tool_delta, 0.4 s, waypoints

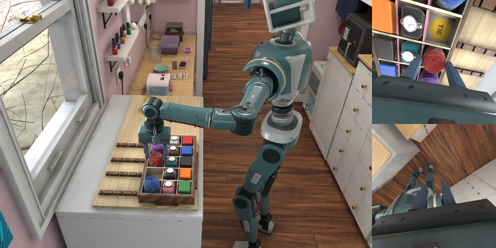R 313 418 1686, -1 100 0, 47 0 88, 30. L -113 764 911, 0 100 0, -100 0 5, 57. Base. Camera 843, 0 56 83, 100 0 0

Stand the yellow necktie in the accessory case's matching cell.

R500500500 L468507470 B500500500
